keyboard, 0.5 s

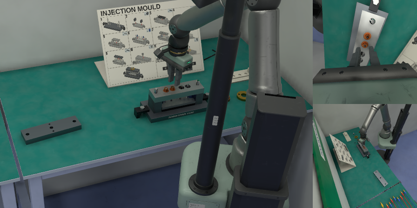R 134 1043 1506, 0 100 0, -70 -1 72, 21. Base. Camera 1173, 4 61 79, 100 -7 0

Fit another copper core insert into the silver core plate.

> d112 r4 w36 e29 z9
